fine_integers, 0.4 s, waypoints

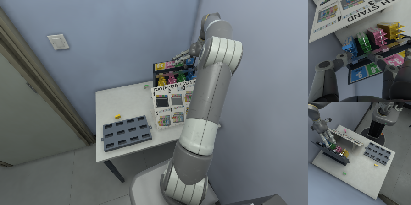R 621 -407 304, 16 7 -99, 51 85 14, 48, tips 0 -36 176, 30 124 157, 0 35 178, -30 125 157. Base. Head -23 49. Camera 12 126 819, 60 -26 -75, -39 -92 0
62089,-40697,30377,8167,28921,1621,4766,0,-3625,17601,3034,12420,15703,0,3470,17817,-3034,12456,15706,0,0,0,-4042,8537

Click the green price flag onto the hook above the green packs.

67074,-34129,34377,16661,25355,1305,4759,0,-3564,17598,3034,12427,15694,0,3484,17811,-3034,12394,15755,-6,5,-1,-4023,8544
